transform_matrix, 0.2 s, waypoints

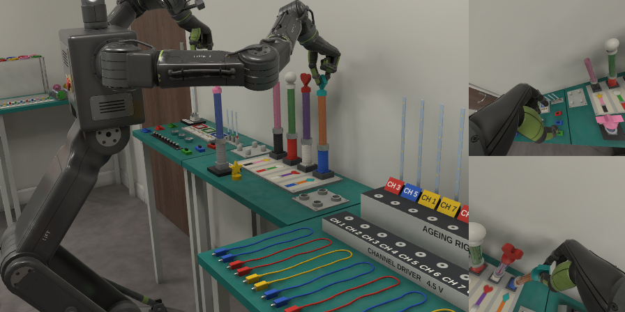R 629 -128 1057, 0 3 -100, 100 8 0, 0, tips 16 36 124, 17 57 125, 7 45 63, -10 43 56, -22 42 51. L 376 206 1118, 0 0 -100, -87 -50 0, 28, tips 15 -17 125, 15 -77 126, 6 -44 74, -10 -40 66, -21 -39 60. Base. Camera -183 -1518 1352, 34 89 -31, 93 -37 -6
right matrix: -0.077 0.997 0.003 0.629 0.997 0.077 0.027 -0.128 0.027 0.005 -1.000 1.057; gripper: 0.000; thumb: 0.016 0.036 0.124; index: 0.017 0.057 0.125; middle: 0.007 0.045 0.063; ring: -0.010 0.043 0.056; little: -0.022 0.042 0.051
left matrix: 0.496 -0.868 0.002 0.376 -0.868 -0.496 -0.002 0.206 0.003 -0.001 -1.000 1.118; gripper: 0.028; thumb: 0.015 -0.017 0.125; index: 0.015 -0.077 0.126; middle: 0.006 -0.044 0.074; ring: -0.010 -0.040 0.066; little: -0.021 -0.039 0.060
base: 0.000 0.000 0.000

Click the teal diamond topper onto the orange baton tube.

right matrix: -0.068 0.998 -0.001 0.629 0.995 0.068 0.079 -0.127 0.079 0.005 -0.997 1.048; thumb: 0.018 0.052 0.118; index: 0.019 0.041 0.119; little: -0.021 0.042 0.051
left gripper: 0.029
